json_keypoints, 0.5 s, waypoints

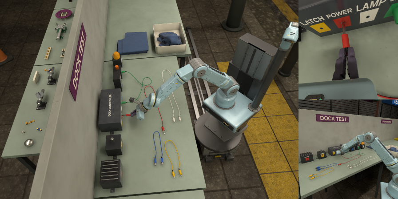R 732 -252 50, 63 -43 -64, -57 -82 -1, 5. Base. Camera 1163 558 1297, -37 -52 -77, -78 62 -5
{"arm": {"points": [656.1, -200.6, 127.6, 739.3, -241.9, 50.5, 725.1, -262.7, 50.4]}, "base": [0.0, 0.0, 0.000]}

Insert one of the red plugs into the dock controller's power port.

{"arm": {"points": [660.2, -204.2, 127.3, 742.0, -247.6, 50.3, 730.6, -264.1, 50.2]}}
